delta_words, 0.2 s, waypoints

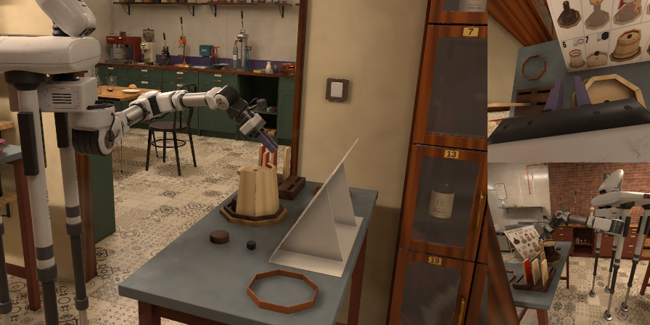R 107 371 1489, 70 70 -14, -26 7 -96, 22. Base. Camera 587, 1 27 96, 100 -3 0

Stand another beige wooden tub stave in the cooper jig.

R left 1 up 4 away 9 ccw 9 tipleft 2 B500500500
